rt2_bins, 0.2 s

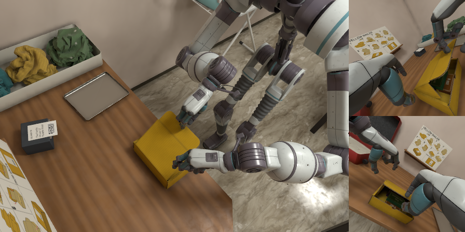R 603 31 976, 24 -1 -97, 97 1 24, 9, tips 22 37 153, 23 78 155, 9 54 93. L 725 171 955, 28 -26 -93, -70 61 -38, 45, tips 21 -13 153, 22 -103 155, 9 -54 93. Base. Camera 1103 406 1895, -43 -38 -82, -76 64 10

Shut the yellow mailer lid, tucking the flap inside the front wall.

0 128 128 128 128 128 128 238 128 128 128 128 128 128 128 128 128 132 114 124 120 151 146 156 128 128 128 128 128 128 128 128 128 128 128 128
